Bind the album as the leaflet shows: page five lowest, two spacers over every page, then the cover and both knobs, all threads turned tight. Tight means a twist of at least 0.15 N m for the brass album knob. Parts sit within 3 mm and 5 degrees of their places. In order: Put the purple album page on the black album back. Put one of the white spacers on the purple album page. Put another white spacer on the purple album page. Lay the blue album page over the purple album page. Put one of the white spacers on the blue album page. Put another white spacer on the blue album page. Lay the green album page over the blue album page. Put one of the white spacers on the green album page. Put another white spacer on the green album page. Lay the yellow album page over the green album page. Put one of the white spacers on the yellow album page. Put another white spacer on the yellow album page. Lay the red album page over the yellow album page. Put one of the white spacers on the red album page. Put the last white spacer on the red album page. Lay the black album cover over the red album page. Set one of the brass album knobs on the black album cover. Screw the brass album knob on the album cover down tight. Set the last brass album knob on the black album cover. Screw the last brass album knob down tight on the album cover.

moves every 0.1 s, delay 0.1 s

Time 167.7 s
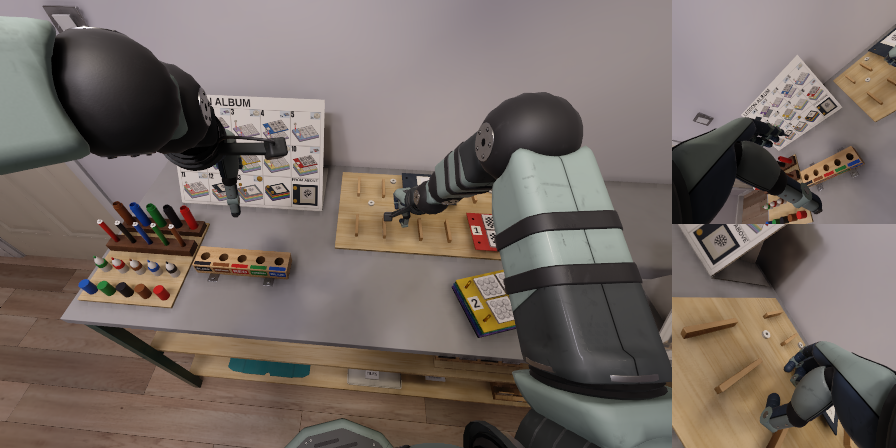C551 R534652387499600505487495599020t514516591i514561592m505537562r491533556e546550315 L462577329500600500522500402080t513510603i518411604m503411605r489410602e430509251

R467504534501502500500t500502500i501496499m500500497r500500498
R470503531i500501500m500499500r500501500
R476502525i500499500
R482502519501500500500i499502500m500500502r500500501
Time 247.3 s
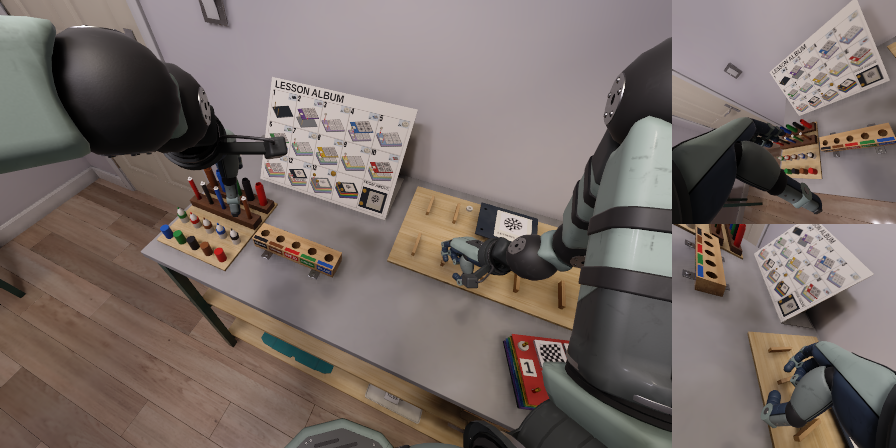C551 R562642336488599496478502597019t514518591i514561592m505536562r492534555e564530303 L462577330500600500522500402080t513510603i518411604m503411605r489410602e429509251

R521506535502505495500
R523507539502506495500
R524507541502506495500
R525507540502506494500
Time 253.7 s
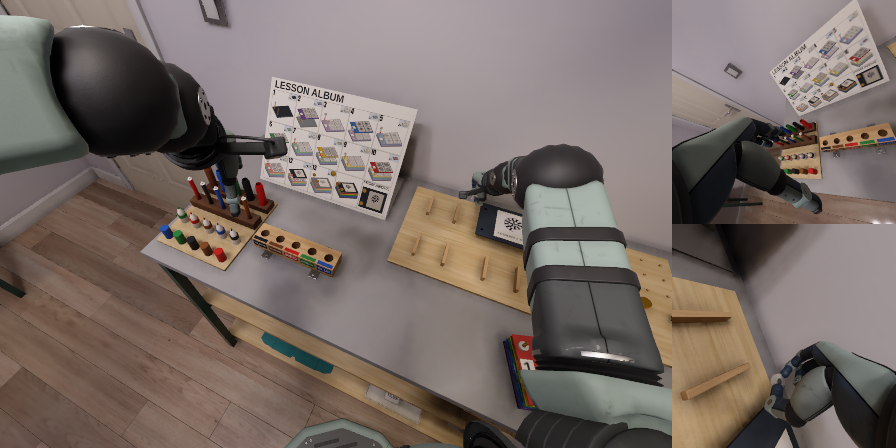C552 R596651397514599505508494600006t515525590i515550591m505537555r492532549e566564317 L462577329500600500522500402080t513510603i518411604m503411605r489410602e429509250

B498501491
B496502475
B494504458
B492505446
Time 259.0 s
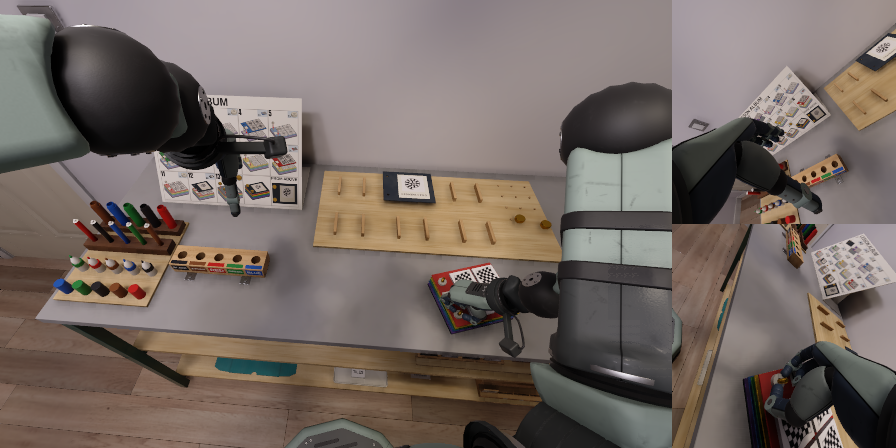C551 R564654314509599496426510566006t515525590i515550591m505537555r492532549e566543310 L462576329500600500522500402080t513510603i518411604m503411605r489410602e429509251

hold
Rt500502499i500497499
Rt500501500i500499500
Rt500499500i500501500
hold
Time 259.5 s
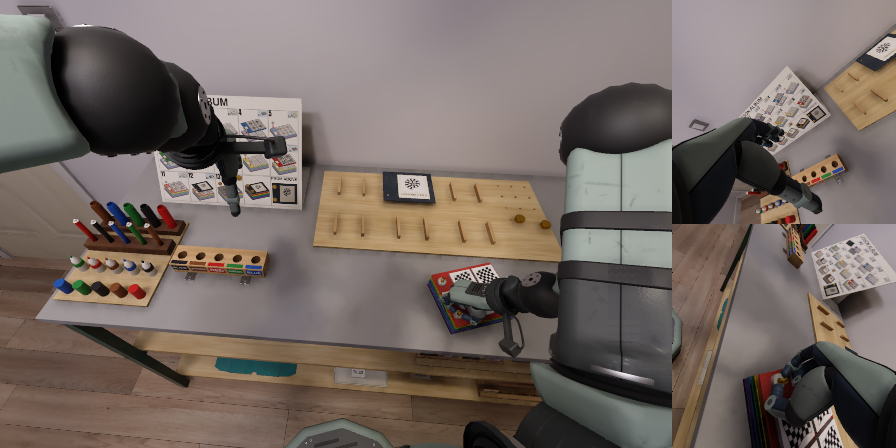C551 R564654314509599496426510566006t515525590i515551591m505537555r492532549e566543310 L462577330500600500522500402080t513510603i518411604m503411605r489410602e429509251

Rt500498500i500501500
Ri500502500
Rt500497500i500504500
Rt499495500i499507500m500500503r500501503
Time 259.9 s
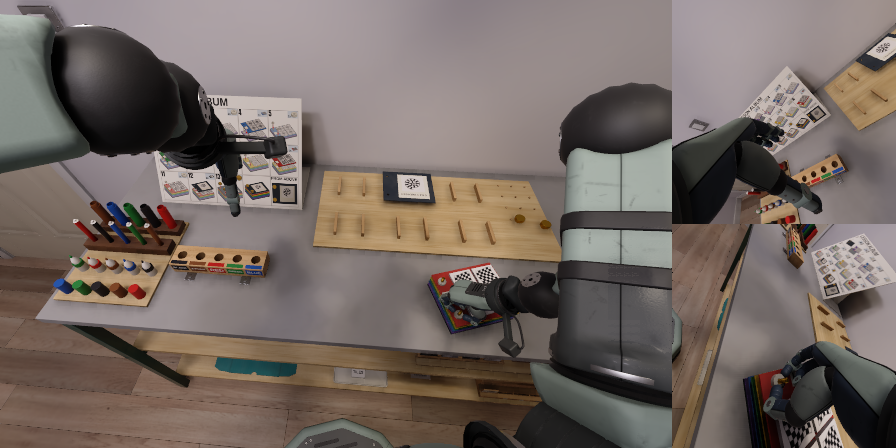C551 R564654314509599496426510566009t515523590i515553591m505537555r492532549e566543310 L462577329500600500522500402080t513510603i518411604m503411605r489410602e429509251

Rt499497500m500500505r500501504
Rm500500505r500501504
R500499499i500502500m500500504r500501503
Ri500502500r500501502
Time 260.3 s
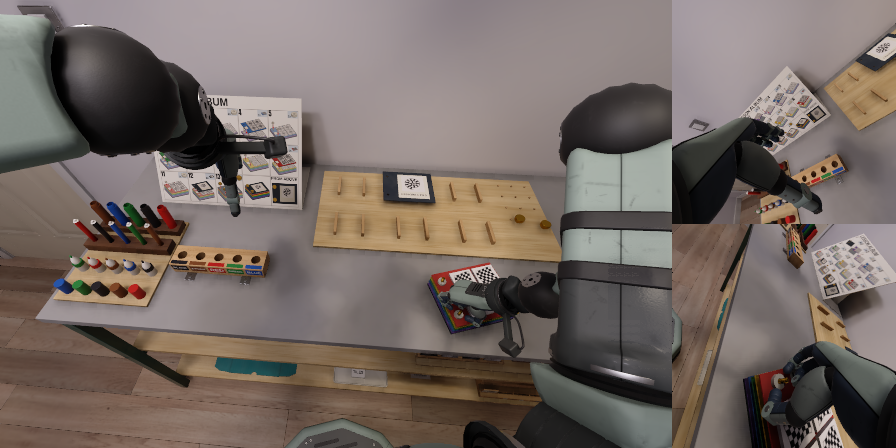C551 R564654314509599496426510566015t514520590i514558591m505536560r492533553e566543310 L462576329500600500522500402080t513510603i518411604m503411605r489410602e429509251

hold
Ri500500501
hold
R499498499t500498500i499502500
R499491498t500495501i499505500
R500483498
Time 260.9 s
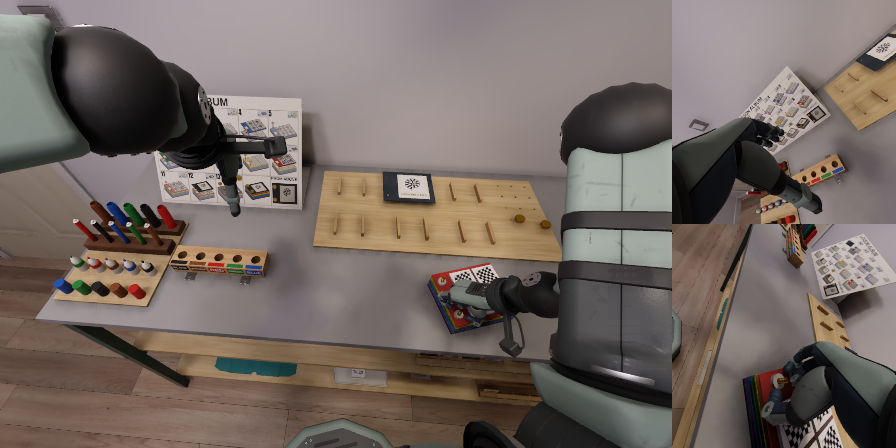C551 R564653314509599496426510566017t514519590i514560592m505536562r492534555e566541309 L462577329500600500522500402080t513510603i518411604m503411605r489410602e429509251

R499476499t500497500
R499472499
R499473499
R499477499
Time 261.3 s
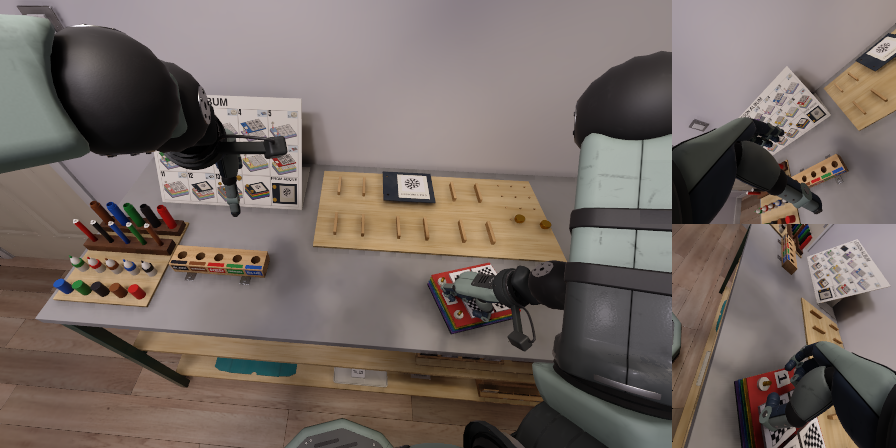C551 R564643314509599496426510566023t514515590i513564592m505536562r492534555e561531304 L462576329500600500522500402080t513510603i518411604m503411605r489410602e429509251

R500486499
hold
hold
hold
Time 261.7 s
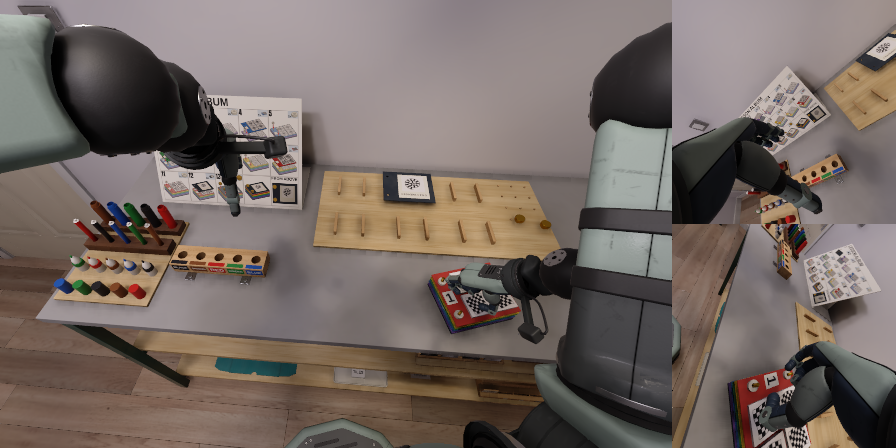C551 R564638314510599496426510566023t514515590i513564592m505536562r492534555e560528302 L462576330500600500522500402080t513510603i518411604m503411605r489410602e429509251

hold
hold
Rt501511503i504493504m499498492r500498505
Rt501520500i504493503r499502509
Rt501518500i503493503m499498494r499502509
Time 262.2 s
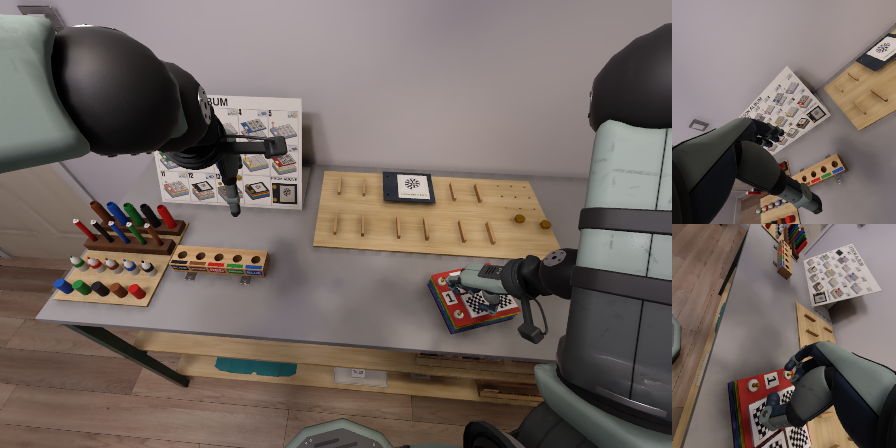C551 R564638314509599496426510566015t514520592i516561594m505535557r492532558e560528302 L462577330500600500522500402080t513510603i518411604m503411605r489410602e429509251

Rt501510501i501495503r499503509
Rr499505509
Rt500500503i500500503r500505509
Rt499499504i500503503r500506509
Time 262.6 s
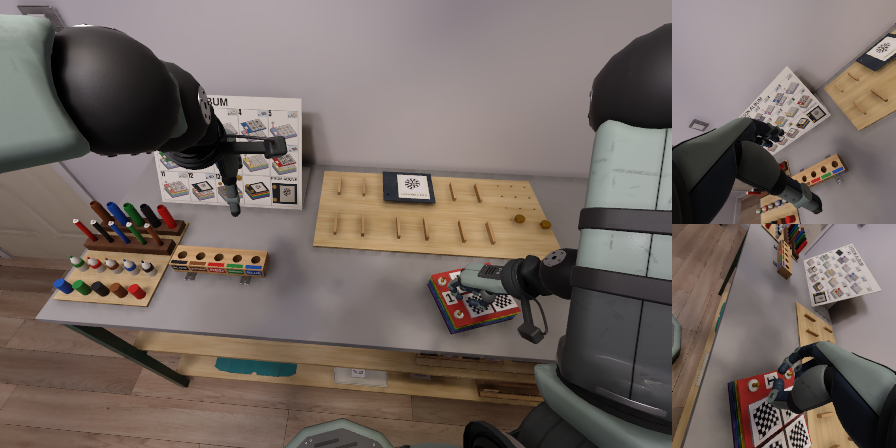C551 R564638314509599495426510566000t515534593i517555598m504534554r490537570e560528302 L462577330500600500522500402080t513510603i518411604m503411605r489410602e429509251

Rt499497505i500504503r500507509
Rt499497505i500504503r500508508
Rt499496505i500504503r500510508
Rt499497504i500504503r500508506
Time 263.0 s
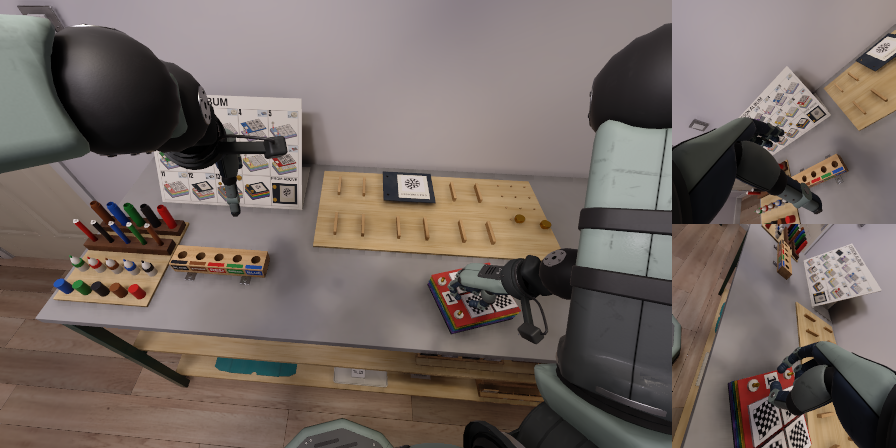C551 R564638314509599495426510566004t514531599i517560602m504534554r490546582e560528302 L462577330500600500522500402080t513510603i518411604m503411605r489410602e429509251

Rt499496503i500505502r500505505
R499499501501499499500t499495503i500505502r500503505
R497500510502494496500i500504501r500503504
R495501519503488493500r499503504
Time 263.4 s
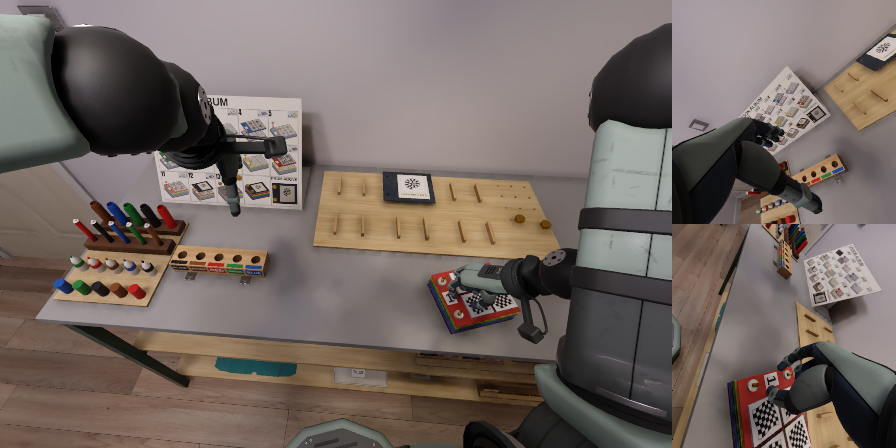C551 R564638315511599497425510565012t513525604i517566605m504534554r490553589e558528302 L462576330500600500522500402080t513510603i518411604m503411605r489410602e429509251

R494501523503485491500r499503504
R494500523504485491500r500503504
R495500521504485491500r500503504
R496501519504485490500r500504504e474507504
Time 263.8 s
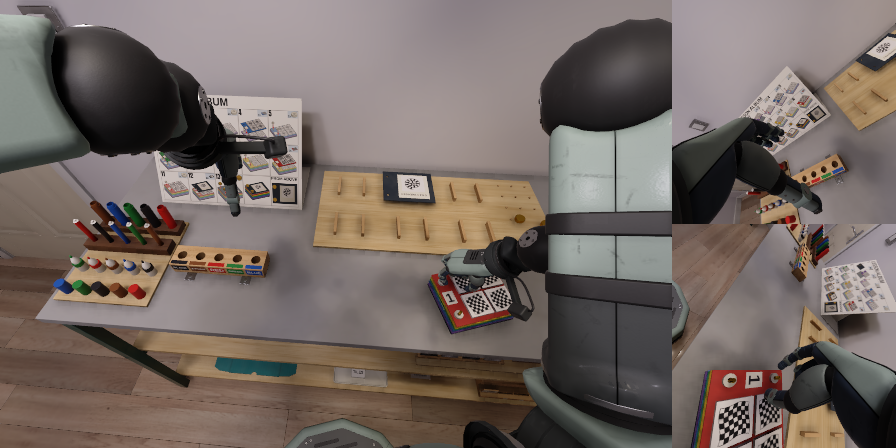C551 R562639325524597506414518548014t512524605i517568605m504534554r490558594e548530303 L462577329500600500522500402080t513510603i518411604m503411605r489410602e430509251

R495500519504485491500r500504503
R494500519504485491500r500504503
R495501519504485491500r500504503
R496501518504485491500r500504503
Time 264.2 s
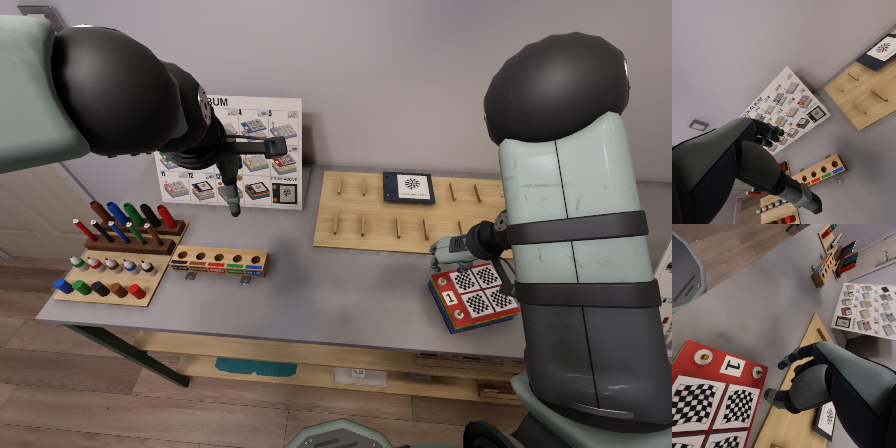C551 R560639336536591520408530526014t512524605i517568605m504534554r490564600e538532304 L462577329500600500522500402080t513510603i518411604m503411605r489410602e430509251

R496501518503485491500r500504502
R497500518504485490500
R497501517504485490500r500502501
R496501517504485491500
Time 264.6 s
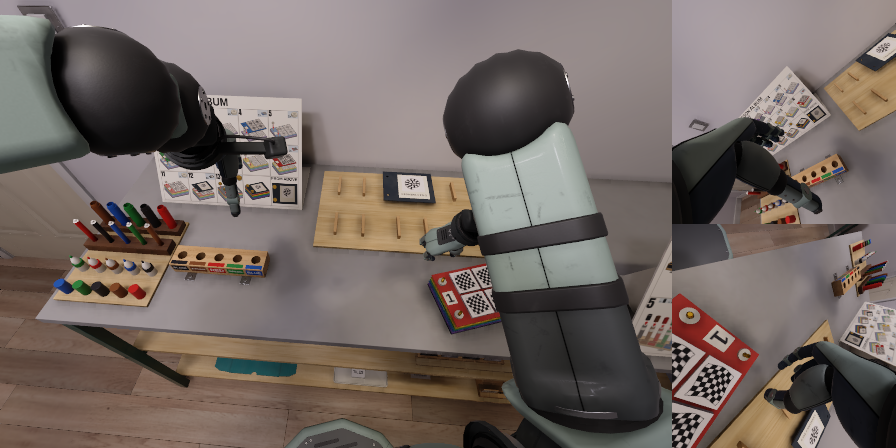C551 R559639344542585532410542509014t512524605i517568605m504534554r490567602e531536305 L462577329500600500522500402080t513510603i518411604m503411605r489410602e430509251

R496501517504486491500
R497501516504486491500
R497501517504485491500e492507501
R497501517504485491500e497504501
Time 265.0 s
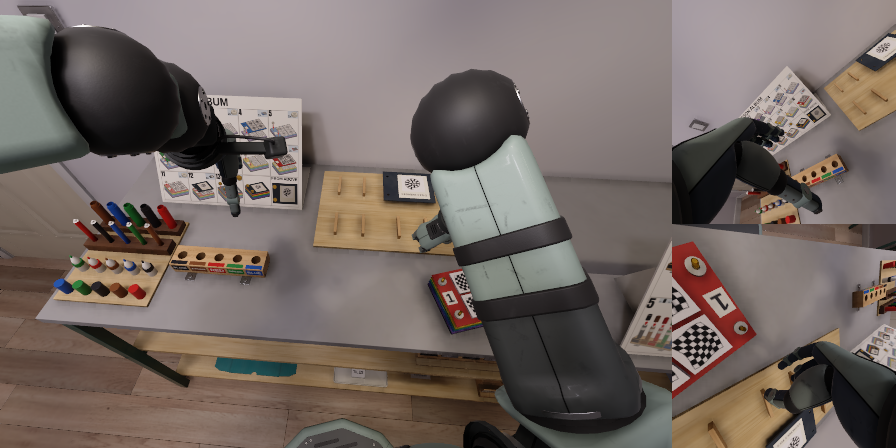C551 R557640352545576547416554492014t512524605i517568605m504534554r490568602e526539305 L462577329500600500522500402080t513510603i518411604m503411605r489410602e430509251

R497501516503485491500e500501501
R497501516503485491500e501502502
R498500517504485491500e501503502
R498501517504485491500e501504503
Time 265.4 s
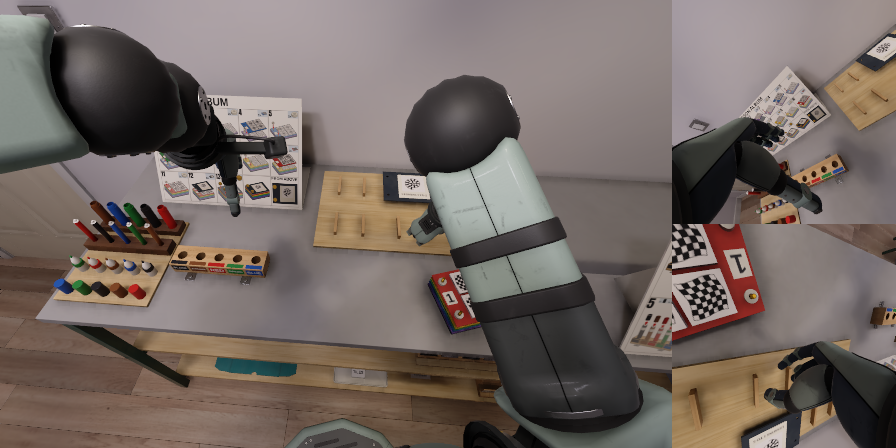C551 R556640361542567560429566476014t512524605i517568605m504534554r490568602e526540305 L462577329500600500522500402080t513510603i518411604m503411605r489410602e430509251

R497501517504485490500e502504503
R498501518504485490500e502505504
R498500518504485491500e499508504
R498501518504485491500
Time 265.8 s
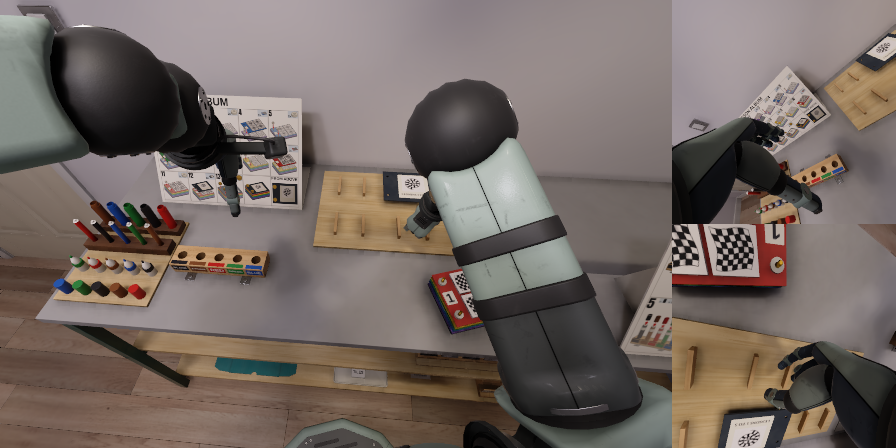C551 R555641370536557573446577466014t512524605i517568605m504534554r490568602e527542307 L462577329500600500522500402080t513510603i518411604m503411605r489410602e430509251

R497501518504485491500
R497501519503485491500
R498501520504485491500
R498501520504485491500
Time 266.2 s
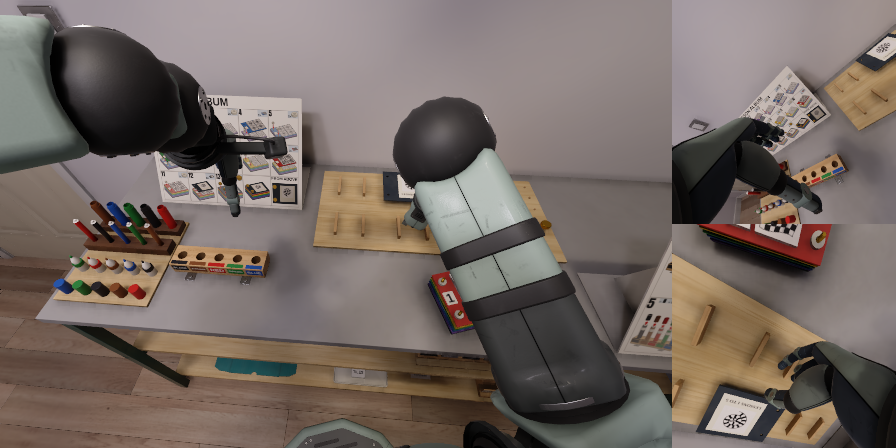C551 R553641379525549584466585460014t512524605i517568605m504534554r490568602e524548308 L462577329500600500522500402080t513510603i518411604m503411605r489410602e430509251

R498501521504485491500
R498501523504485491500
R497501522503486491500
R498500519503489492500
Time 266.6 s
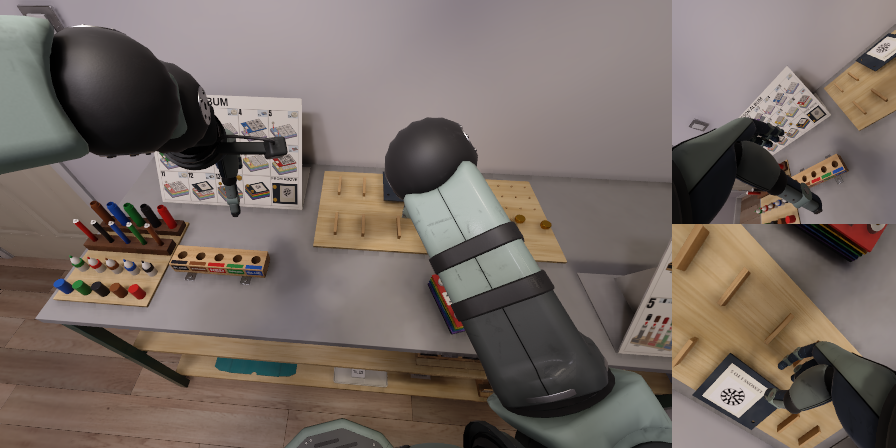C551 R551642390511541590488591460014t512524605i517568605m504534554r490568602e524554311 L462577329500600500522500402080t513510603i518411604m503411605r489410602e430509250

R499500511502493496500
hold
hold
hold
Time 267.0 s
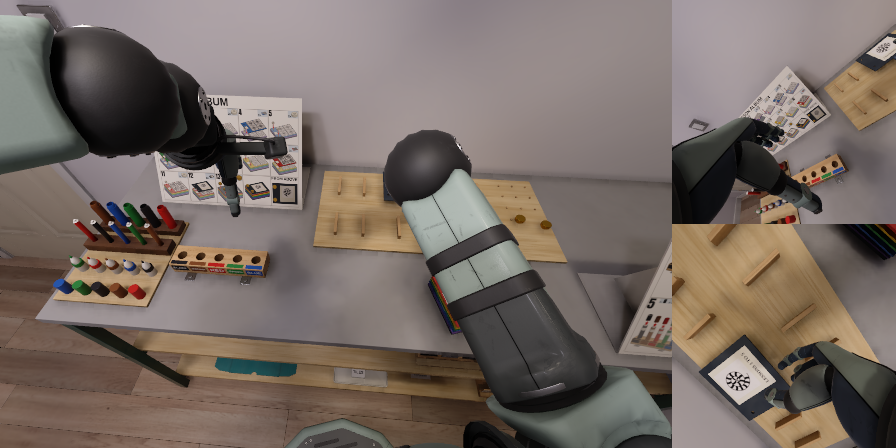C551 R551642394505539592497592461014t512524605i517568605m504534554r490568602e524556312 L462577329500600500522500402080t513510603i518411604m503411605r489410602e430509250

hold
R503509505500501500500
R505518510
R505520508
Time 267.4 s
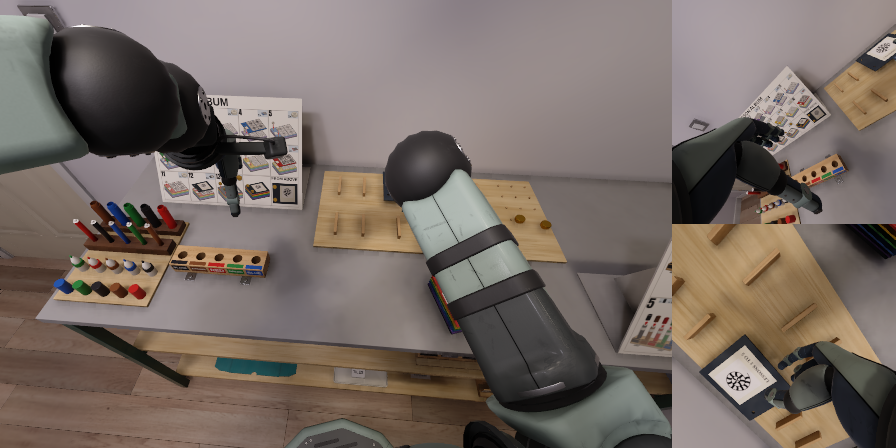C551 R552644396506539592497592461014t512524605i517568605m504534554r490568602e527560314 L462576329500600501522500402080t513510603i518411604m503411605r489410602e430509251

R504516505
R502512501500501499500
R500508499
R499504500
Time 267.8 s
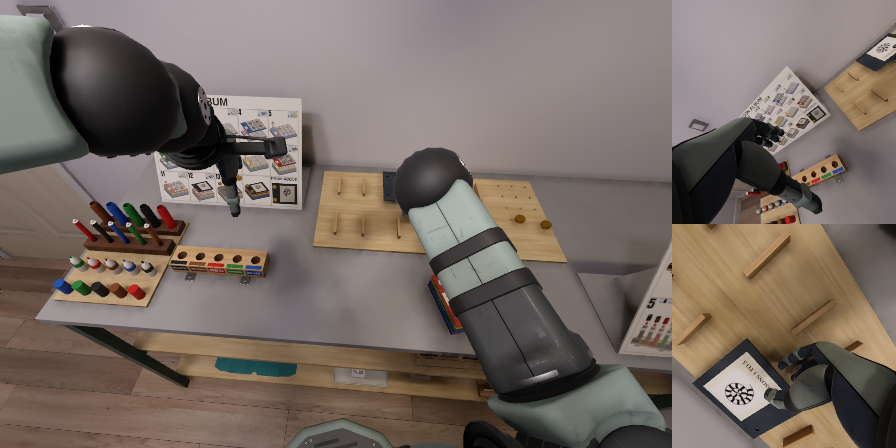C551 R553652398507539592497592461014t512524605i517568605m504534554r490568602e528566315 L462577329500600500522500402080t513510603i518411604m503411605r489410602e430509250

R500500502
R500500503
R500500503
R501500504
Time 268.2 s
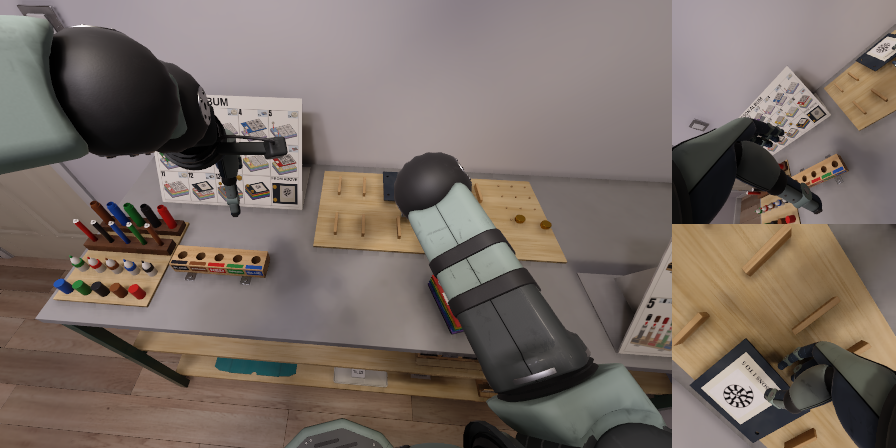C551 R553652400507539592497592461014t512524605i517568605m504534554r490568602e529567315 L462577329500600500522500402080t513510603i518411604m503411605r489410602e430509250

R501500505
R500500506
R500499507
R501499507
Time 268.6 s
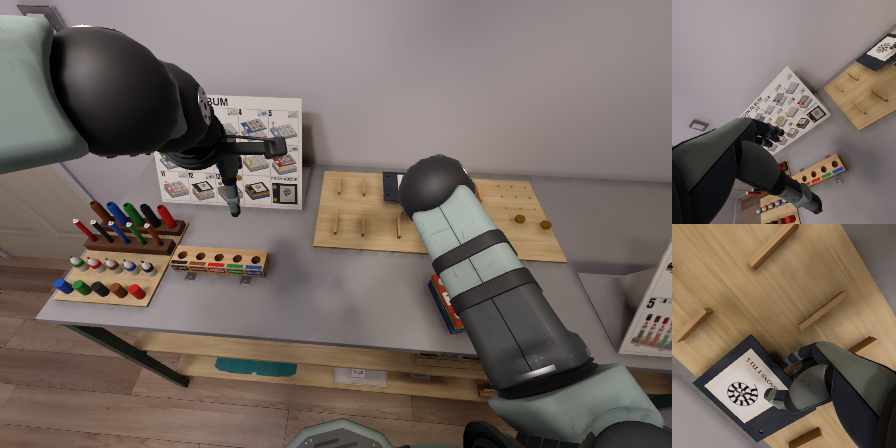C551 R553653402507539592497592461014t512524605i517568605m504534554r490568602e532569316 L462577329500600500522500402080t513510603i518411604m503411605r489410602e430509250

R501500507
hold
R500499500
hold
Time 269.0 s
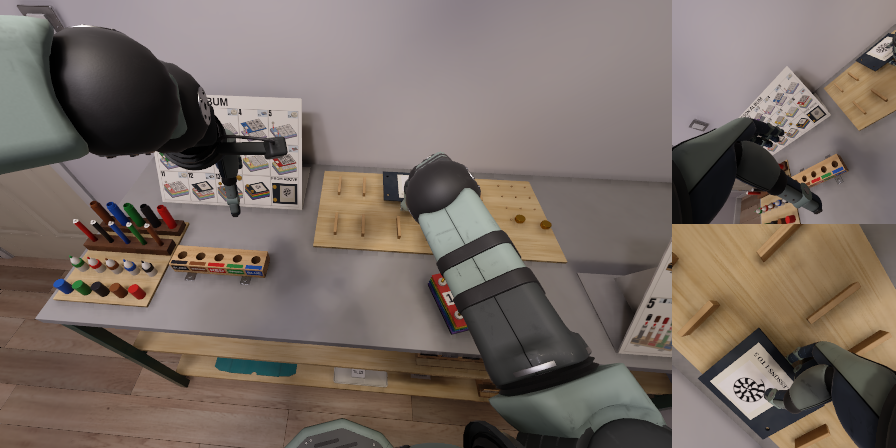C551 R553653405507539592497592461014t512524605i517568605m504534554r490568602e534571317 L462577329500600500522500402080t513510603i518411604m503411605r489410602e430509250

hold
Rt500506500i500493500r500495500
Rt503525493i500489500
Rt505530488
hold
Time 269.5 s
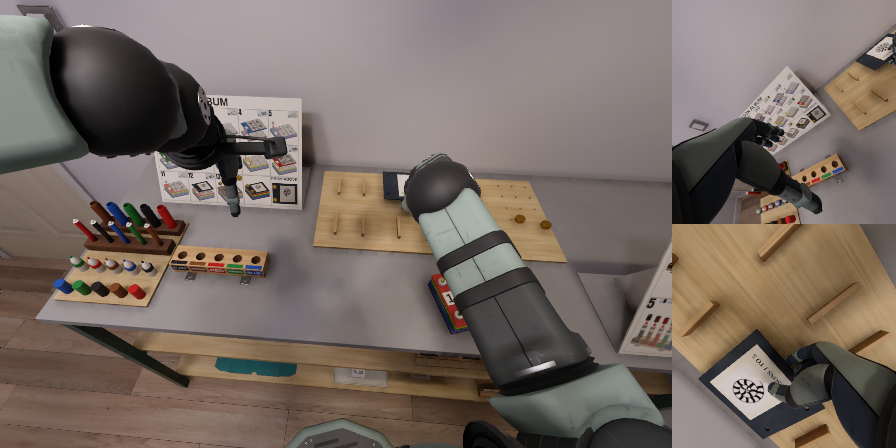C551 R553653405507539592497592461000t515544600i517559605m504534554r490563602e534571317 L462577329500600500522500402080t513510603i518411604m503411605r489410602e430509250

Rt503512492
Rt503514489i500494499
Rt504517486i500490499
Rt504516486i500487498
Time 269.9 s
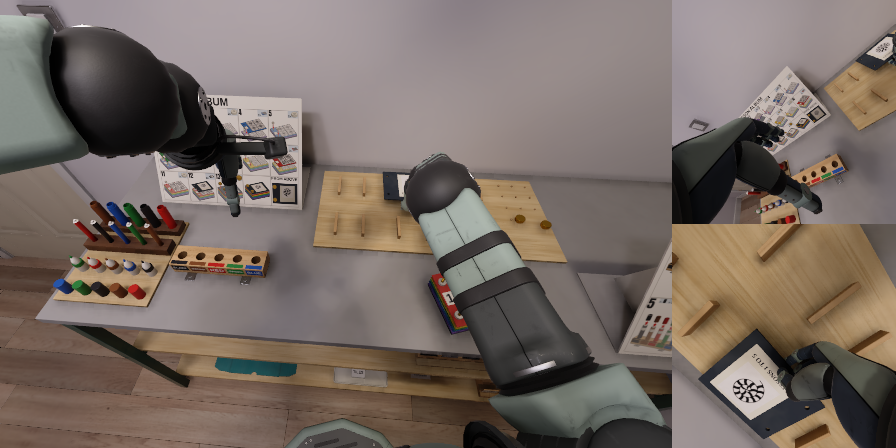C551 R553653405507539592497592461000t517553594i518562606m504534554r490564602e534571317 L462577329500600500522500402080t513510603i518411604m503411605r489410602e430509250

Rt503514487r500498499
Rt502513488r499497499
Rr499496499
hold
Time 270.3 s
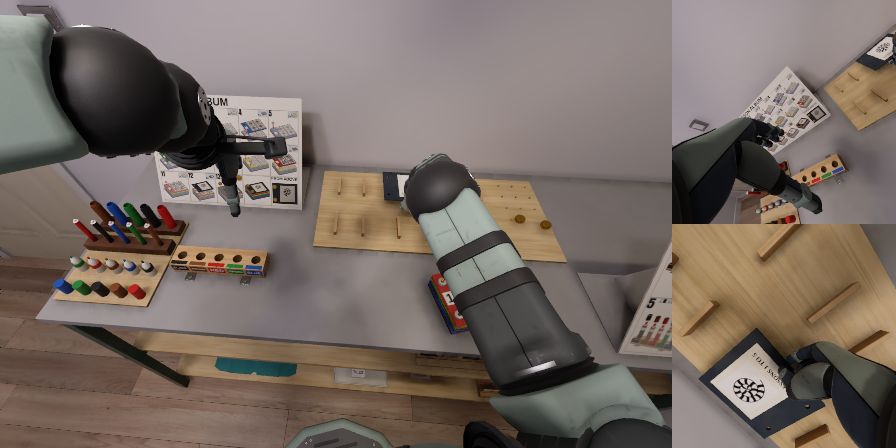C551 R553653405507539592497592461000t518553594i519561606m504534554r489563602e534571317 L462577329500600500522500402080t513510603i518411604m503411605r489410602e430509250

R500498499
R500495499
R500492499
R499489498
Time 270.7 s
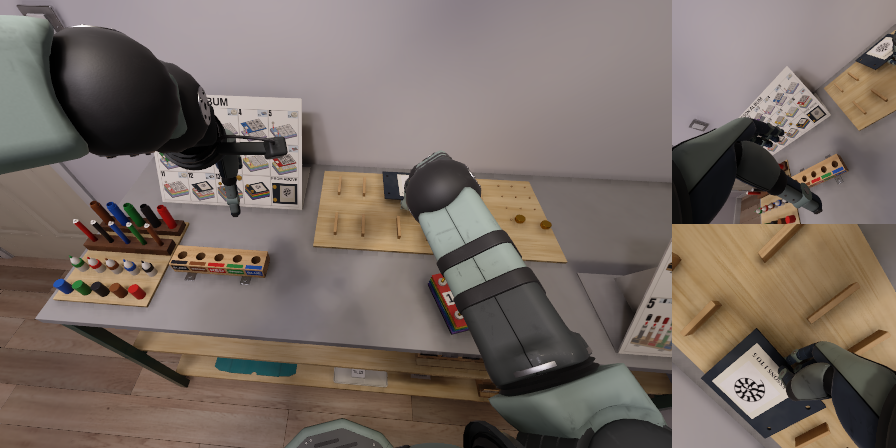C552 R553651405507539592497592461000t518553594i519562606m504534554r489562602e534570317 L462577329500600500522500402080t513510603i518411604m503411605r489410602e430509250

R499487498
R500484499
R500483499
R500489499
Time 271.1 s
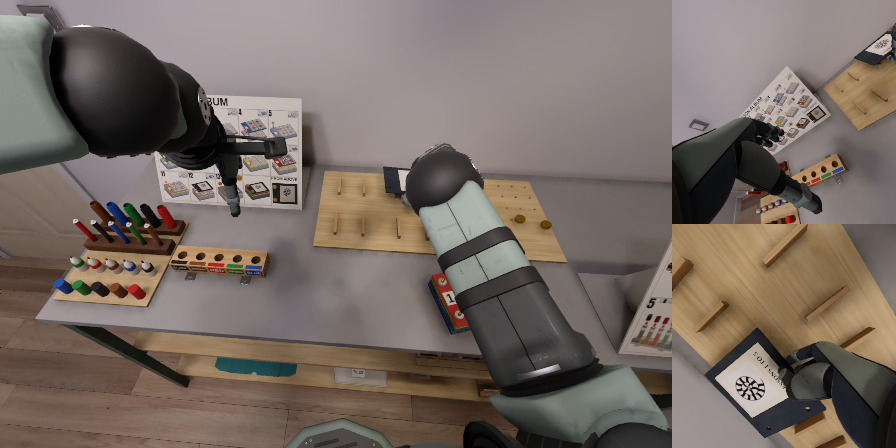C551 R553645405507539592497592461000t518554594i519562606m504534554r489562602e533565316 L462577329500600500522500402080t513510603i518411604m503411605r489410602e430509250

R500495499
hold
hold
R499486498
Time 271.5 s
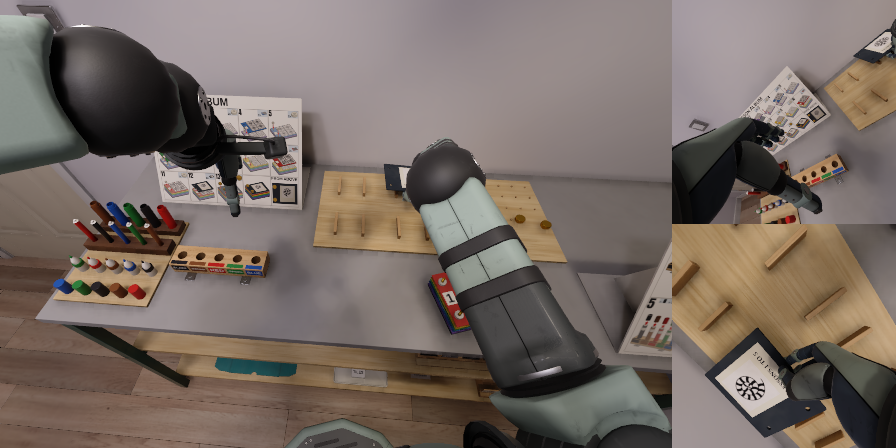C552 R553644405507540592497592461000t518554593i519562606m504534554r489562602e533565316 L462577329500600500522500402080t513510603i518411604m503411605r489410602e430509250

R499473498
R499469499
R500474499
R500485499
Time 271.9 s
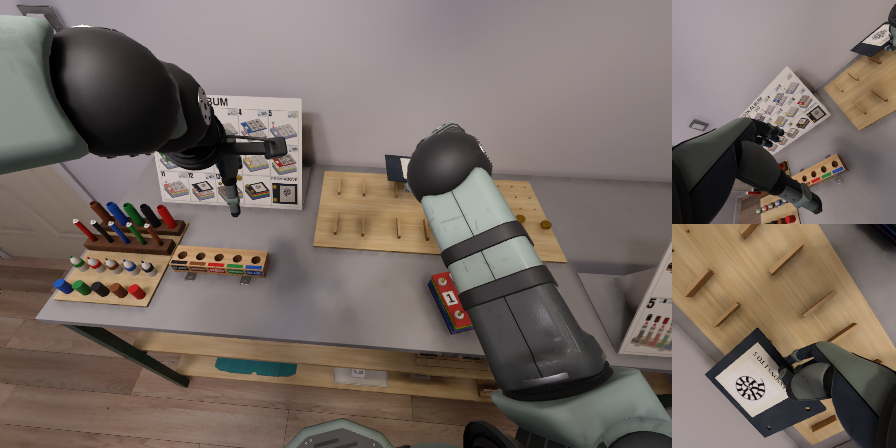C551 R553633405507539592497592461000t518554593i519562606m504534554r489562602e532557314 L462576329500600500522500402080t513510603i518411604m503411605r489410602e430509250

R500495499
R500499499
hold
hold
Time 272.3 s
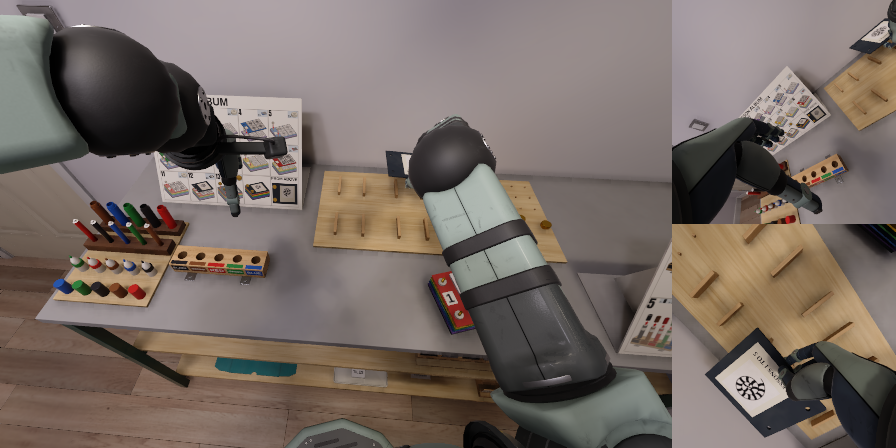C552 R553632405507539592497592461000t518554593i519562606m504534554r489562602e532557314 L462577329500600500522500402080t513510603i518411604m503411605r489410602e430509250

B497496502
B492490506
B485482511
B479475515
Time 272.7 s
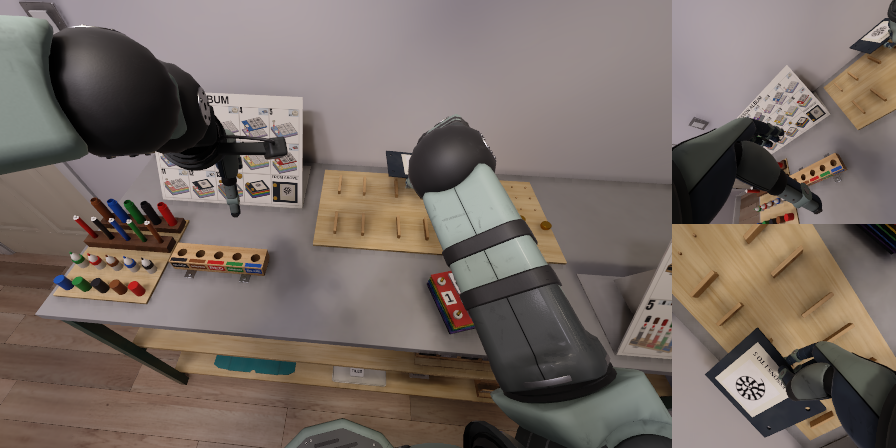C552 R554632405508539592497592461000t518554593i519562606m504534554r489562602e533556313 L462577329501600500522500402080t513510603i518411604m503411605r489410602e431509249

B475468519
B471462523
B467458526
B463454528
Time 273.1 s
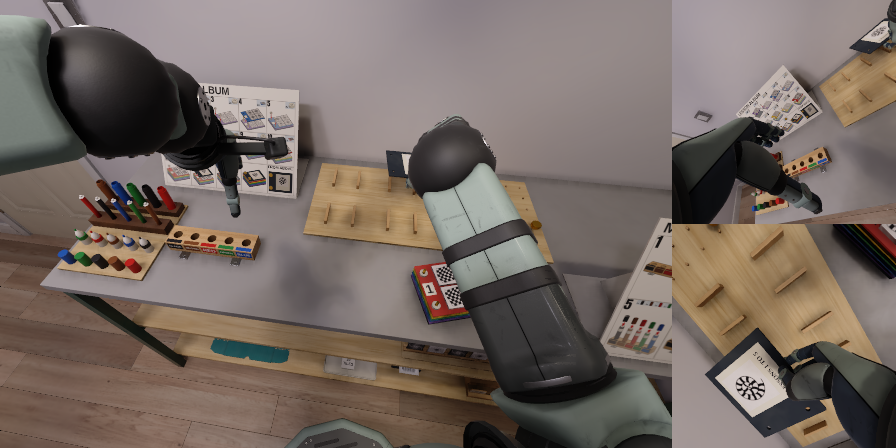C552 R554632405507539592497592461000t518554593i519562606m504534554r489562602e532556314 L462576329500600500522500402080t513510603i518411604m503411605r489410602e430509250

B461451529
B460448531
B459447532
B459447532
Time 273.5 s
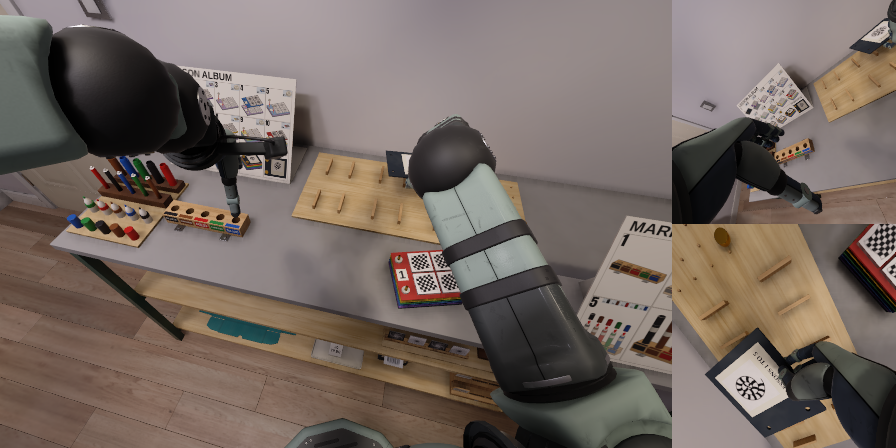C551 R553632405507539592497592461000t518554593i519562606m504534554r489562602e532557314 L462576329500600500522500402080t513510603i518411604m503411605r489410602e430509250

B460449530
B461451529
B464454528
B467458526
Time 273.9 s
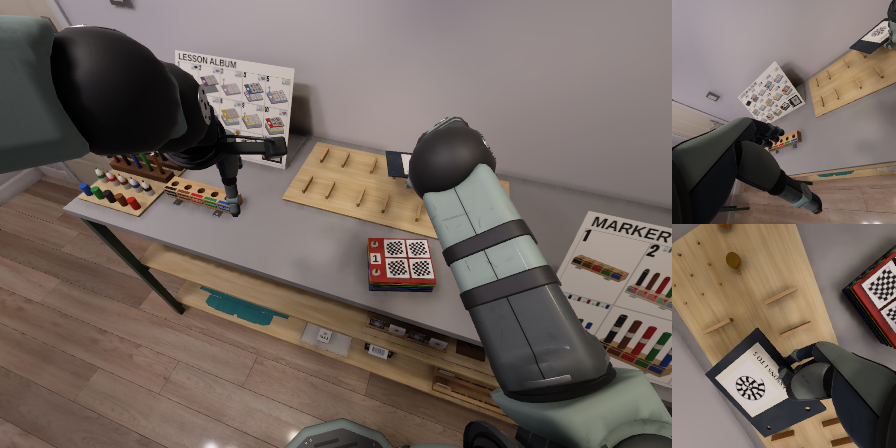C551 R553632406507539592497592461000t518554593i519562606m504534554r489562602e531557315 L462576329500600500522500402080t513510603i518411604m503411605r489410602e429509251

B471463523
B476469518
B481476514
B486483511
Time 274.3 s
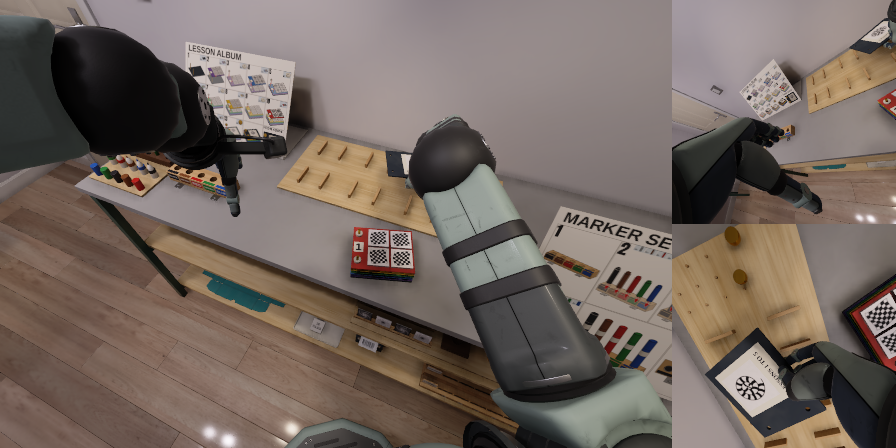C551 R553632406507539592497592461000t518554593i519562606m504534554r489562602e531557315 L461576330500600500522500402080t513510603i518411604m503411605r489410602e428509251

B492490507
hold
hold
hold
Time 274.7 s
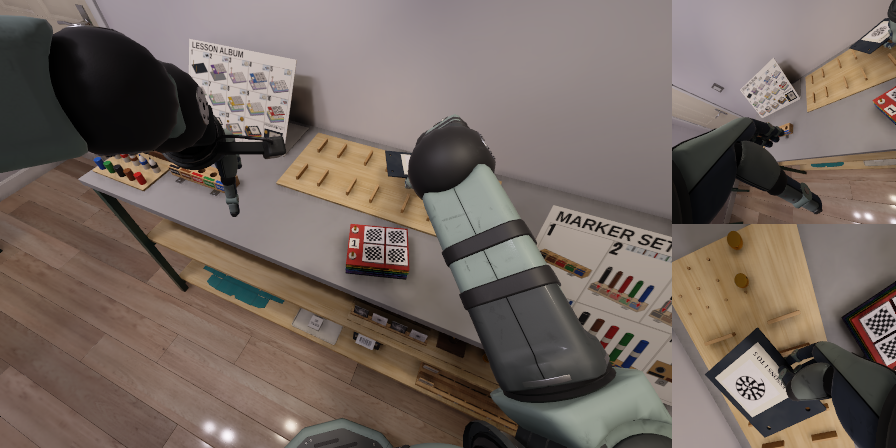C551 R553632406507539592497592461000t518554593i519562606m504534554r489562602e531557314 L461577330500600500522500402080t513510603i518411604m503411605r489410602e429509251

hold
hold
hold
hold
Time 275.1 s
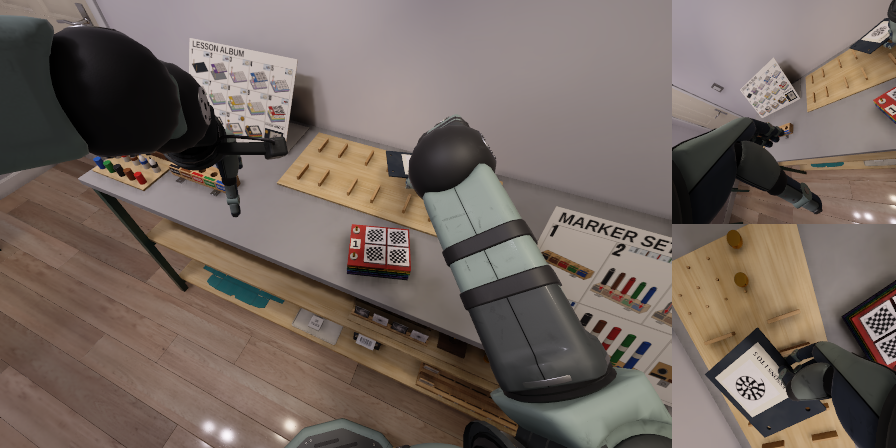C551 R553632405507539592497592461000t518554593i519562606m504534554r489562602e531557314 L462576329500600500522500402080t513510603i518411604m503411605r489410602e429509250

hold
hold
hold
hold
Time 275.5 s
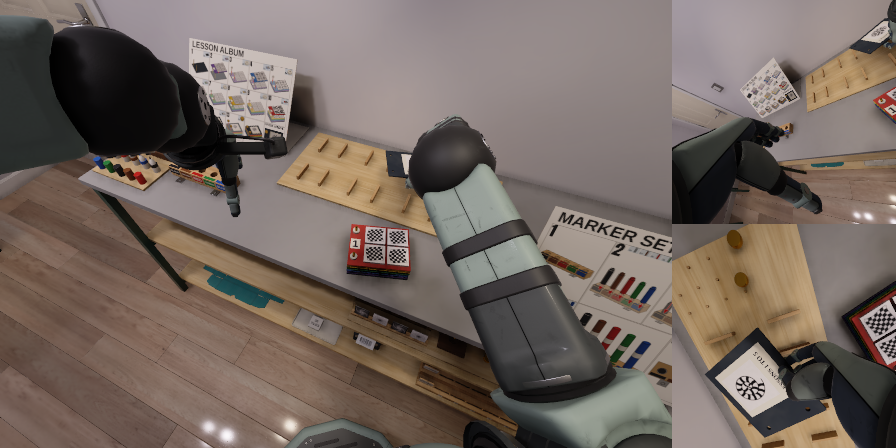C552 R553632405507539592497592461000t518554593i519562606m504534554r489562602e532557314 L462577329500600500522500402080t513510603i518411604m503411605r489410602e430509250

Re506498501
Re510494501
Re512493501
R499499497e510493500
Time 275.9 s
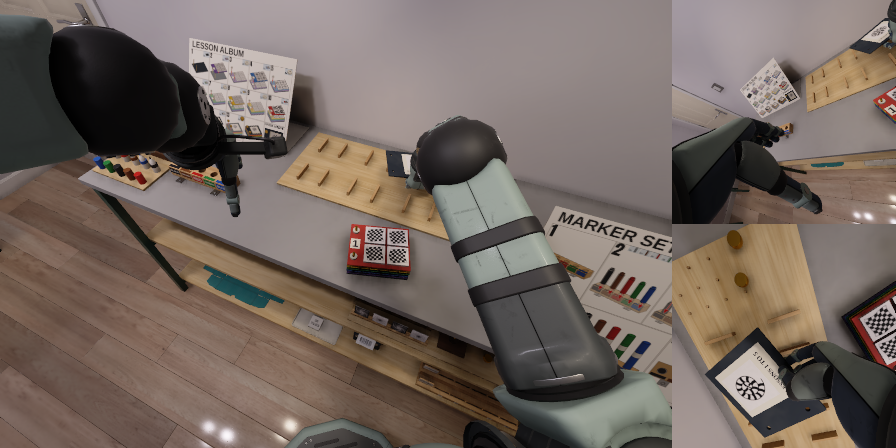C551 R553632405507539592497592461000t518554593i519562606m504534554r489562602e535554314 L462576329500600500522500402080t513510603i518411604m503411605r489410602e430509250

R498501487e500491497
R496503475501501499500e487488493
R493504465
R492505458502501498500
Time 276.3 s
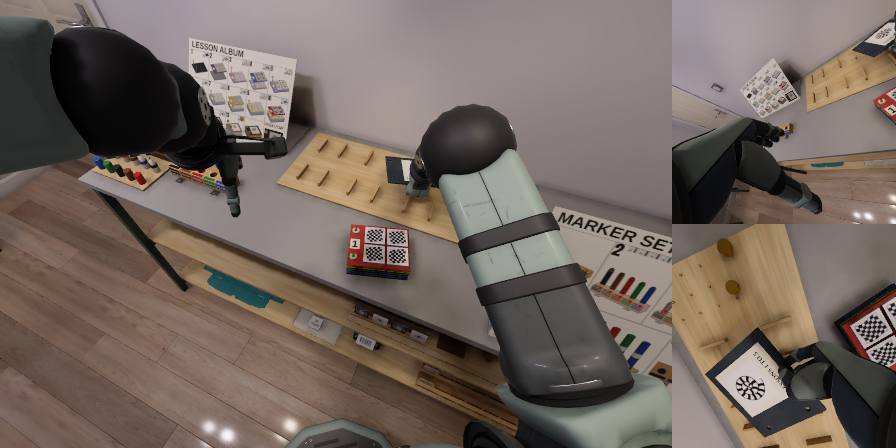C552 R552634393509538592497592462000t518554593i519562606m504534554r489562602e530548311 L462577329500600500522500402080t513510603i518411604m503411605r489410602e430509250

R492506453502502498500
R492507450502502498500e479486484
R493507450502502498500e491483486
R493508450502502498500e500482489
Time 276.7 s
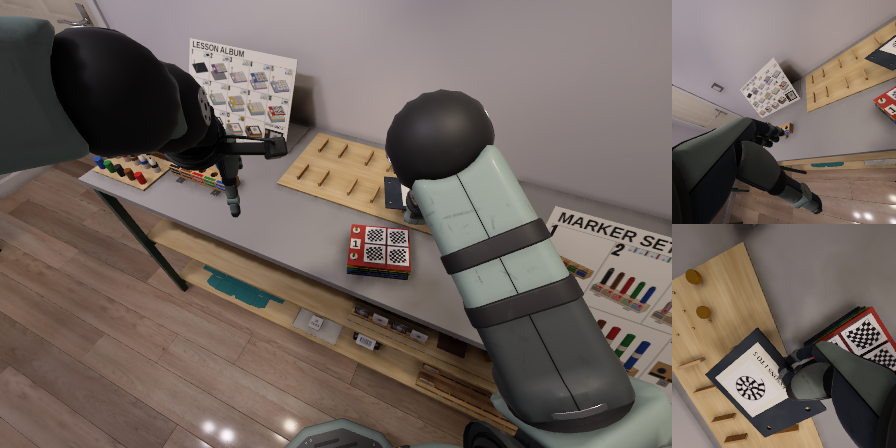C551 R549637375512535593499594465000t518554593i519562606m504534554r489562602e522540303 L462577329500600500522500402080t513510603i518411604m503411605r489410602e430509251

R493508450502502498500e505484492
R493508451501502498500e507488495
R493507454501501498500e507492498
R494506459501501499500e505497500
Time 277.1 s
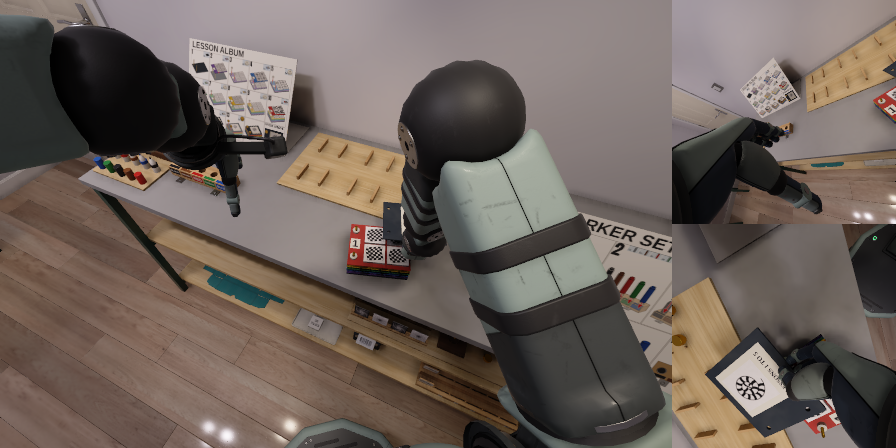C551 R546641354515532593501594467000t518554593i519562606m504534554r489562602e524534301 L462577329500600500522500402080t513510603i518411604m503411605r489410602e430509251

R495505467501501499500e503500502
R496503475501501499500e502502503
R498502486e501502502
hold
